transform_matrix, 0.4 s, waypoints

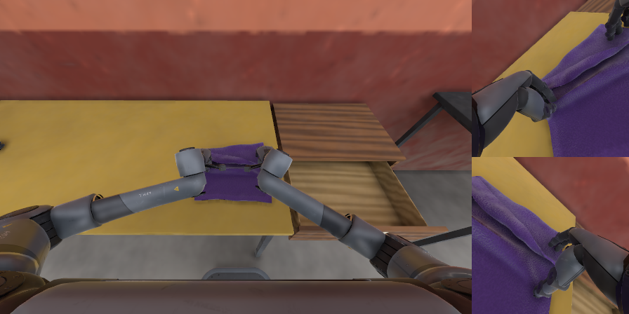R 550 -108 210, 8 -1 -100, 100 3 8, 89, tips 17 -8 123, 28 97 125, 6 97 124, -17 97 121. L 514 115 232, -1 0 -100, -100 -4 1, 0, tips 17 -43 121, 25 -58 124, 6 -59 124, -13 -55 121. Base. Head 0 53. Camera 124 0 822, 61 0 -80, 0 -100 0
right matrix: -0.025 0.996 0.084 0.550 1.000 0.026 -0.015 -0.108 -0.017 0.083 -0.996 0.210; gripper: 0.089; thumb: 0.017 -0.008 0.123; index: 0.028 0.097 0.125; middle: 0.006 0.097 0.124; ring: -0.017 0.097 0.121
left matrix: 0.036 -0.999 -0.006 0.514 -0.999 -0.036 0.000 0.115 -0.001 0.006 -1.000 0.232; gripper: 0.000; thumb: 0.017 -0.043 0.121; index: 0.025 -0.058 0.124; middle: 0.006 -0.059 0.124; ring: -0.013 -0.055 0.121
base: 0.000 0.000 0.000
head: -0.001 0.920

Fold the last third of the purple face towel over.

right matrix: -0.024 0.996 0.085 0.556 1.000 0.026 -0.015 -0.108 -0.017 0.084 -0.996 0.209; gripper: 0.096; thumb: 0.017 -0.011 0.122; index: 0.028 0.102 0.125; middle: 0.006 0.102 0.124; ring: -0.017 0.102 0.121
left matrix: 0.035 -0.999 -0.007 0.514 -0.999 -0.035 0.000 0.115 -0.001 0.007 -1.000 0.232; thumb: 0.020 -0.065 0.111; index: 0.024 -0.043 0.118; middle: 0.006 -0.052 0.121
head: 0.000 0.919
